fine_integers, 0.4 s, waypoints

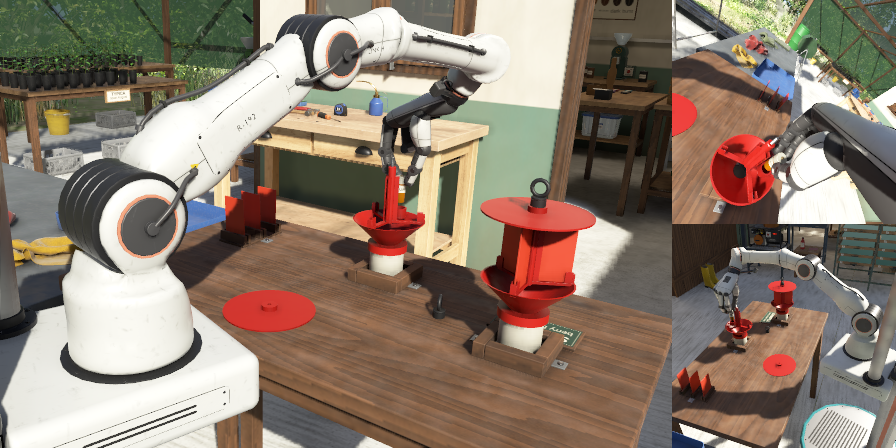R 733 211 1083, -1 6 -100, -15 99 6, 13, tips 22 48 177, 34 82 178, 8 83 178, -14 61 79, -31 59 72. Base. Camera -193 -709 1392, 60 74 -31, 78 -62 4
73252,21079,108318,2343,-31239,-883,1303,2171,4787,17684,3401,8182,17794,847,8258,17814,-1429,6057,7942,-3114,5899,7238,0,0,0

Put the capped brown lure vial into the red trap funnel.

73325,21148,107505,2358,-31387,-772,0,2386,5955,17354,3181,7518,17614,836,7756,17614,-1482,6040,7955,-3057,5893,7248,8,2,1
